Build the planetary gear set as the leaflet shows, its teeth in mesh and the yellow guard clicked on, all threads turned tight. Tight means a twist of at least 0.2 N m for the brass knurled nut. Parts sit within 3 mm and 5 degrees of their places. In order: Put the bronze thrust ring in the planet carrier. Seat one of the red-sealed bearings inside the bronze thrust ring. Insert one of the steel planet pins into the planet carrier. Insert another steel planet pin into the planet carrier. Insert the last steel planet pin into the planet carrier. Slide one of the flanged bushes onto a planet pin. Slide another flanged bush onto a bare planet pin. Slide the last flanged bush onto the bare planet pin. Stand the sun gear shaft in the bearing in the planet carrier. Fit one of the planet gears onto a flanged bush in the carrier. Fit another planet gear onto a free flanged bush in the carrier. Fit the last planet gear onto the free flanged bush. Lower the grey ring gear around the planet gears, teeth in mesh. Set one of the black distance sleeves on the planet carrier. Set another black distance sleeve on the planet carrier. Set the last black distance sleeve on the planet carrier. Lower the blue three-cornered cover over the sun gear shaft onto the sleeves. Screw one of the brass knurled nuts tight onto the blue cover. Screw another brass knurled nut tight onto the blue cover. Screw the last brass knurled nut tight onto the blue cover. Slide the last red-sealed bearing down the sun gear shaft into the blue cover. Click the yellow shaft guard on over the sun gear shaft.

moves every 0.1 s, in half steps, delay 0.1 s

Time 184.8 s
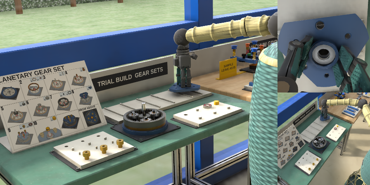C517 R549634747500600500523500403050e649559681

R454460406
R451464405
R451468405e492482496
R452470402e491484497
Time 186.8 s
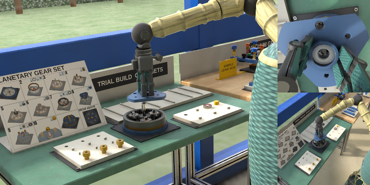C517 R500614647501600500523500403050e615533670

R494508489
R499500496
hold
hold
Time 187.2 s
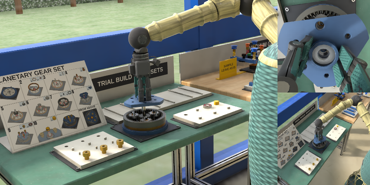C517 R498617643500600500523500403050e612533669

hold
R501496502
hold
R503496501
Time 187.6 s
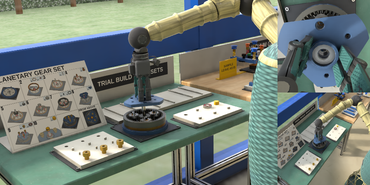C517 R498616643500600500523500403050e612533669

R503496501
hold
hold
R499496498
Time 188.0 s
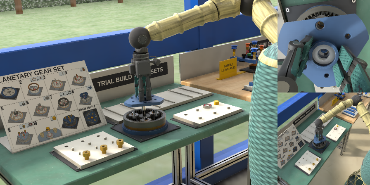C517 R498617643500600500523500403050e613533669

R499500498
R501506497
R501514497500498500500
R499520498
R499524498e496514506
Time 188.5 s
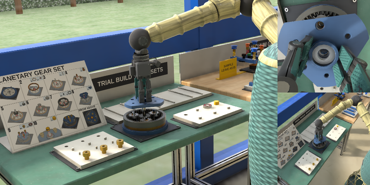C517 R498619643500600500524500403050e612533669

R501522497e498514507
R501516497
R499510498
R499512498
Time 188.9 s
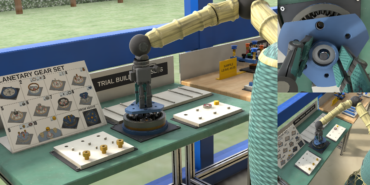C517 R498624643500600500524500403050e611536670

R501516497
R501516497
R499514498
R499510498
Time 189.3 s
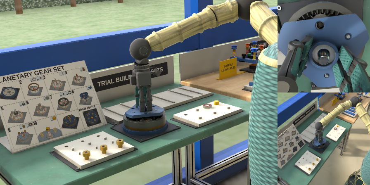C517 R498628643500600500524500403050e610537671

R500508500
R502506499
hold
hold
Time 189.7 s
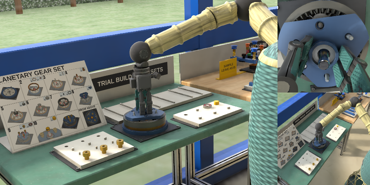C517 R498631643500600500524500403050e610538671

hold
hold
R500502500500500500510
R499502498500500500509
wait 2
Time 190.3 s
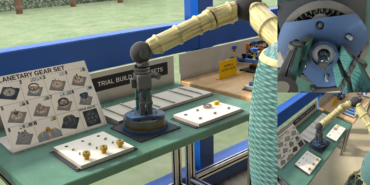C517 R498631643500600500524500403050e610538671

hold
hold
R500500500
hold
R500492500
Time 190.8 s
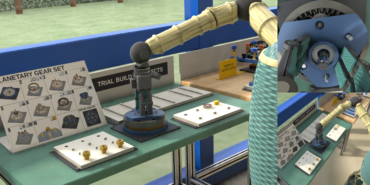C517 R498631643500600500524500403059e610538671

R500478500e504498501
R498456494e505488496
R492432484500498500500e503474489
R484430463500494500483e487468481
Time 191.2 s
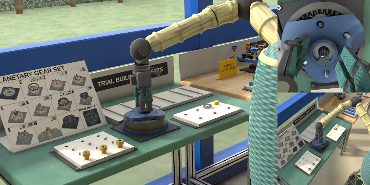C517 R498626643500600500524500403059e611537671

R473450437500490500500e467472477
R464482417499486498500e447482475
R458504406499484498500e432490474
R459520402500484500500e427494472
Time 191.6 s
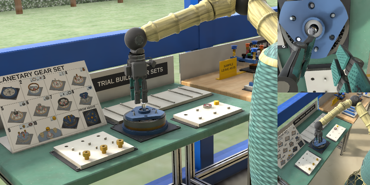C517 R493616630500600500531500405042e604531666

R458526400500484500500e425498470
R459530402500484500500e424504468
R458534406500486500500e423506465
R461536408499486503500e425510464
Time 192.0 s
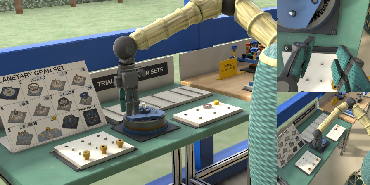C517 R484621609501600500542500409042e588530659

R462540411499486503500e430514467
R473540431500488500500e442516473
R482534460500492500500
R492522484
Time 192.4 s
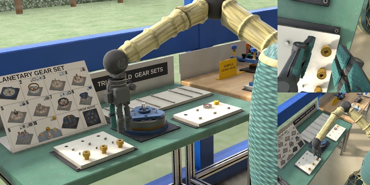C517 R476629591501600500551500414042e572533651

R498508494
hold
hold
hold
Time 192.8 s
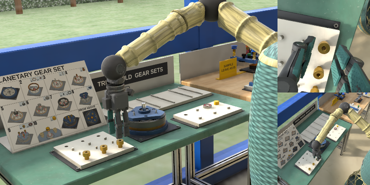C517 R475632589500600500552500415042e570534650

R503508501
R503518501
R500528500
R500534500e492522507
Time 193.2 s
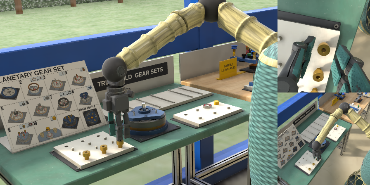C517 R475635589500600500552500415042e570534650

R500530500e494520506
R500522500498500501500
R499510498
hold
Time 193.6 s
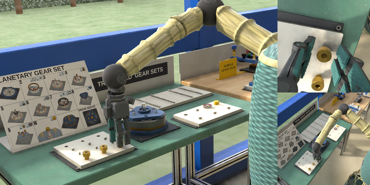C517 R475641589500600499552499415042e568538651

hold
R500500500500500500470
hold
hold
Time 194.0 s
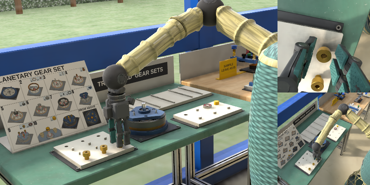C517 R475641589500600499552499415028e568538651

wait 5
R499500498
hold
hold
hold
R501488497
R502476499
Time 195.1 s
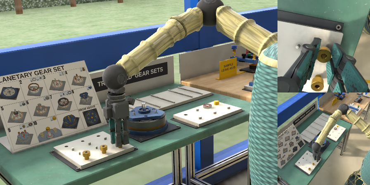C517 R475641589500600499552499415023e568538651

R503466509500496500500
R506460523500488500500
R511458547500478500500e541498527
R518460568500470500500e553506537
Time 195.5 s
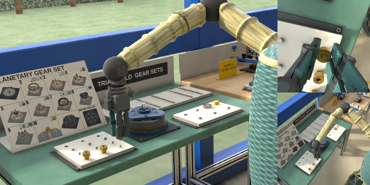C517 R476633592500600499558500418023e571535652

R523466577500466500500e557508538
R523468577502466499500e556508536
R521470575502466499500
R521472575500464500500
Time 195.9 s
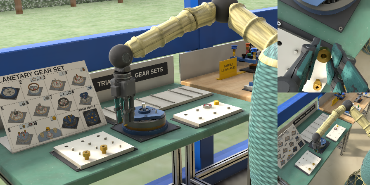C517 R481626609500600500576500435023e583537660

R521476575500464500500e549514528
R521478575502466499500e547516527
R520486573502466499500e544516525
R518492568500468500500e541516522
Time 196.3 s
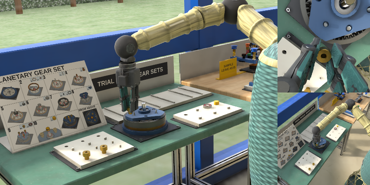C517 R486621625500600500590500457023e595539667

R514504548500478500500e527518516
R507514527502488499500
R502512512502494499500
hold
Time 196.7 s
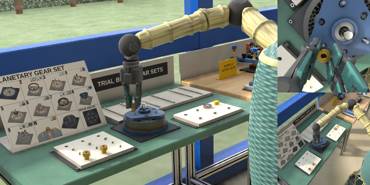C517 R488622635500600500596500471023e601543671

hold
R501502497
R499508498
R500510500
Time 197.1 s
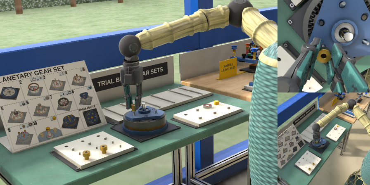C517 R488623635500600500596500472023e601543671

R500512500
R500512500
R499512498500502500500
R499508498500516500500
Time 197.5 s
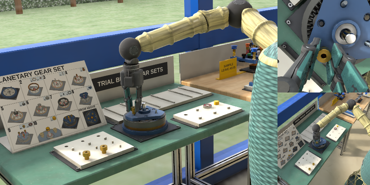C517 R488626635500600500596500471023e601544671

R501506497500534500500e499496498
R501506497498564501500
R499506496498588501500e497482492
R499506496500600500500e494480489
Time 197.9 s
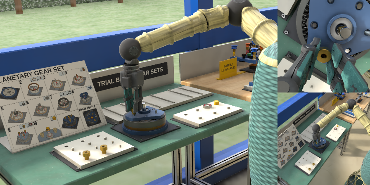C517 R488626635499600499580500440022e600542670

R499506496499604498500
R499506496499604498500e496474487
R499504496500604500500
R499504498500602500500e495472485
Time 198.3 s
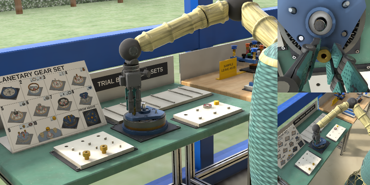C517 R488626635500600500517500401022e600537667

R499504496499604498500
R499504496497604499500e494470481
R501504497498604501500e494470481
R501504497500604500500
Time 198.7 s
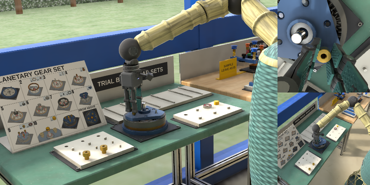C517 R488626635500600500444500417022e598530663

R501504497500606500500e490464476
R501504497500604500500
R501504497498604501500e488464470
R501504497499604498500
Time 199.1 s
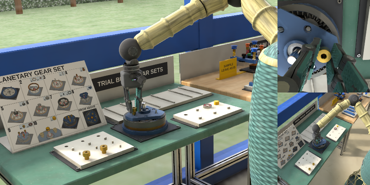C517 R488626635499600500402499479022e597522658

R501504497499604498500e486462465
R501504497500604500500
R501504497499600498500e482460460
R501504497499586498500
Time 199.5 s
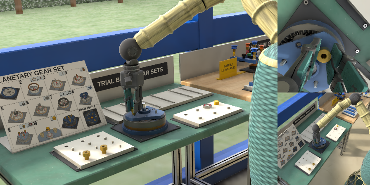C517 R488626635499600499415500553022e594513650

R501502497500566500500e486474471
R502502499500538500500
hold
hold
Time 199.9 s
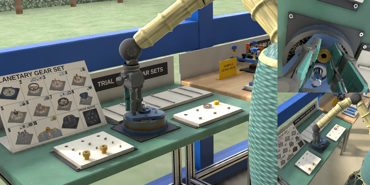C517 R488626635499600500443500582022e592507644

R501498497499486498510
R501492497499464498508
R501492497500432500500e515528533
R500496500500406500500e520544546
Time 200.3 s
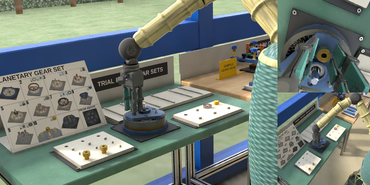C517 R488625634500600500429500570031e592508645

R499502503500394500500
R500502500500392500500e516548543
R501498496500392500500
R502500499500392500500e513546538
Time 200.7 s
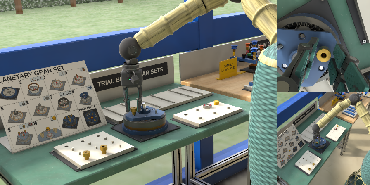C517 R488625634500600500400500499031e596517654

R500502500500392500500
R498502501500392500500e508544531
R499500498500390500500
R499500498500390500500e508540525
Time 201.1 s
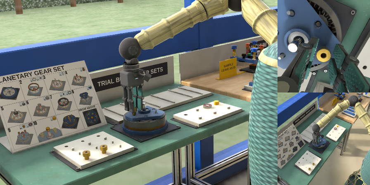C517 R488625635500600500433500426031e598526662

R499500498500392500500
R500500500500394500500e505538521
R500500500500394500500
R500502500500396500500e506534517
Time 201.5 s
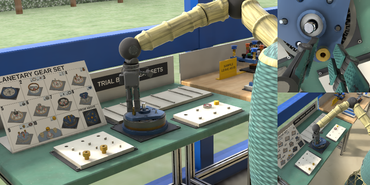C517 R488625635500600499507499400031e600534666

R499500498500396500500
R499500498500396500500e503530514
R499498498500398500500
R500500500500396500500e504530513
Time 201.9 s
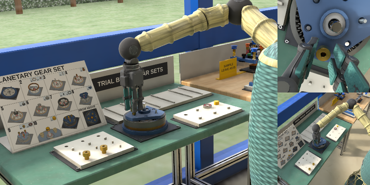C517 R488625634500600499575499434031e600541670

R500500500500396500500
R500502500500396500500e504526511
R499500498501396502500
R501500497500398500500e501526510
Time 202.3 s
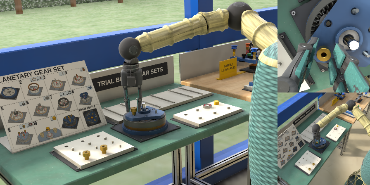C517 R488625635500600499600500506031e601547672

R499498498500396500500
R498502501500396500500e501524508
R500500500500396500500
R502500499500396500500e503524508
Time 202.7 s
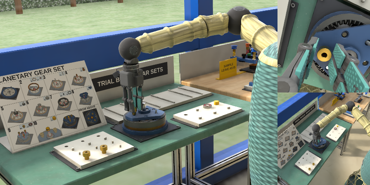C517 R488625635500600499567500575031e601551674

R499498498500404500500
R499500498500418500500e499518504
R499500498500440500500
R500502500500470500500
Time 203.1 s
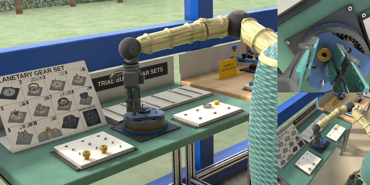C517 R488625635500600499506501600031e601556675

hold
R499498498
R499498498500500500482
hold
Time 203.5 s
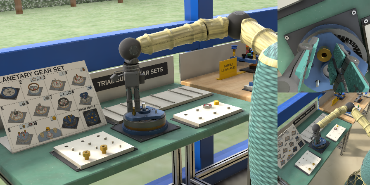C517 R488625635500600499499501600031e601556675

hold
hold
R501502497500506500500
R501504497500520500500
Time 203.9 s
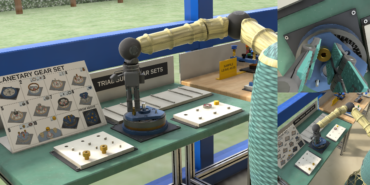C517 R488625635500600500499500600023e601556675

R501506497500542500500e500498500
R501506497500572500500
R499506498500596500500e499488496
R499506498499604498500
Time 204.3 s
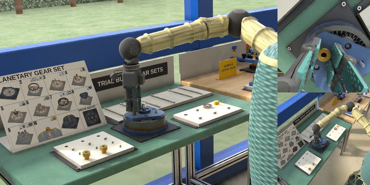C517 R488625635499600500538500593023e601554675

R501506497497606499500e498484494
R501506497500606500500
R501506497500606500500e497480492
R501506497500606500500e498484494
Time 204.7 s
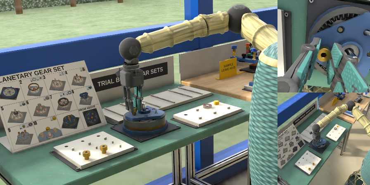C517 R488625635500600500592501539023e601550673

R501506497499604498500
R501506497497606499500e497482492
R501506497500604500500
R501506497500606500500e496476489
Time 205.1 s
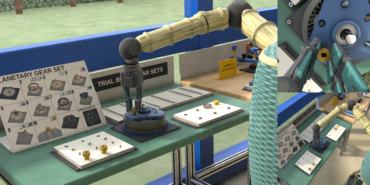C517 R488625635499600499593500463023e601545672

R501506497499606498500
R501506497499604498500e496476489
R501504497499604498500
R501504497497606499500e496474487
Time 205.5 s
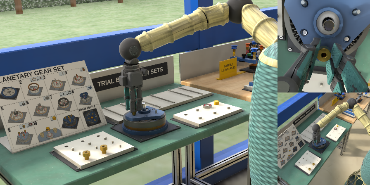C517 R488625635499600500540500408023e600539669

R501504497499604498500e496476487
R501504497499606498500
R501504497499608498500e494468481
R501504497500610500500
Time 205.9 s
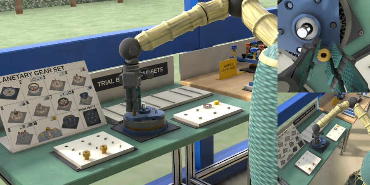C517 R488625635500600500464499407023e599533665

R501504497500612500500e493466479
R501504497499610498500
R501504497497610499500e489462474
R501504497500612500500e488460470
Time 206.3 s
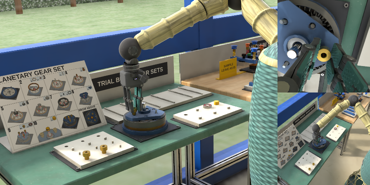C517 R488625635500600500407500462023e598525660

R501504497500612500500
R501504497499610498500e485456461
R501504497499610498500e484458459
R501502497499600498500
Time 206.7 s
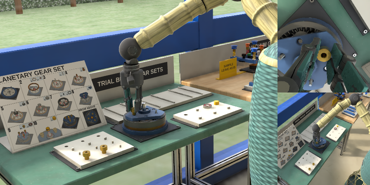C517 R488626635500600499409500542023e595516653

R501502497500584500500e484464463
R501502497500558500500
R502502499499528498500
hold
